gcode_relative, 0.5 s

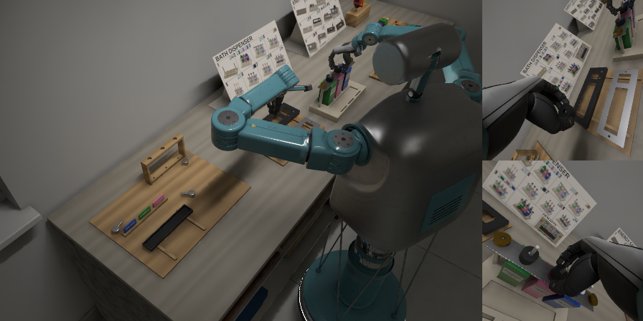R 639 -270 166, 0 0 -100, 96 29 0, 34, tips 15 22 124, 24 71 126, 6 71 125. L 480 170 227, 0 0 -100, -98 20 0, 25, tips 14 -28 124, 24 -67 125, 6 -68 124. Base. Camera -466 845 1139, 61 -35 -72, -49 -87 1

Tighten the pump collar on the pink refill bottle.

T1 G91 G1 X0.0 Y0.0 Z0.0 A0.1 B0.0 C-7.0 S12.6
T1 M100 (thumb) 0.1 6.1 -0.5
T1 M100 (index) 0.0 -6.3 0.1
T1 M100 (middle) -0.1 -4.4 0.4
T2 G91 G1 X0.0 Y0.0 Z0.0 A0.0 B0.0 C0.0 S9.6
